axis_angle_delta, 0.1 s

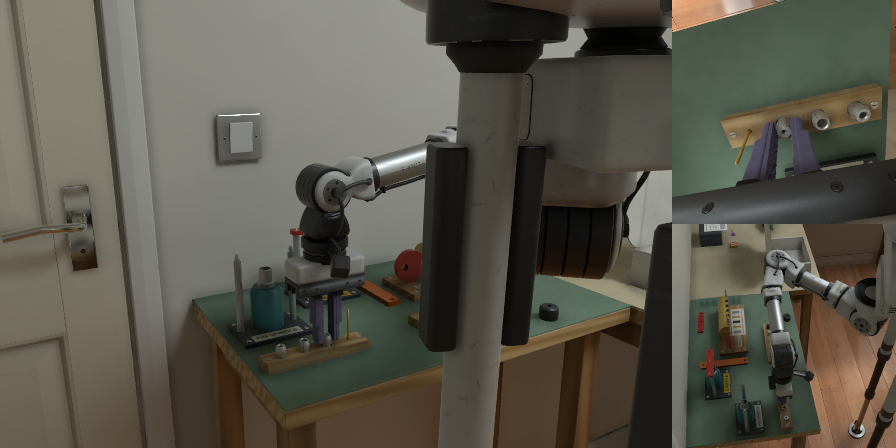R 490 224 35, -1 0 -100, -32 95 1, 15. Base. Camera -325 350 420, 95 -17 -25, -18 -98 -1

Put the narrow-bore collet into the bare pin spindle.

position: 0.0 0.0 0.5; gripper: 0.0
base: 0.0 0.0 0.0
